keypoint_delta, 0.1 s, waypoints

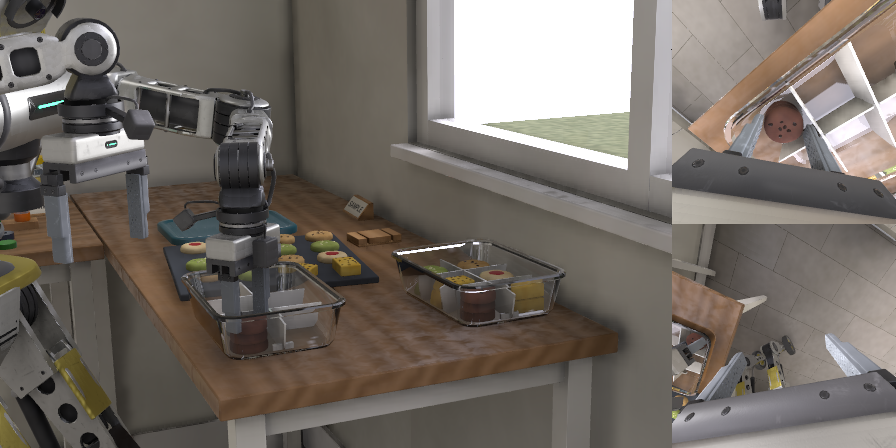R -264 268 1116, 1 100 0, -50 0 -86, 110. L -132 439 1355, 0 100 0, 49 0 87, 56. Base. Camera 1268, -1 22 97, 100 3 0

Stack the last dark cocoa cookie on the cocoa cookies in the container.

R500500500 L500473500501500499500500500 B500501500
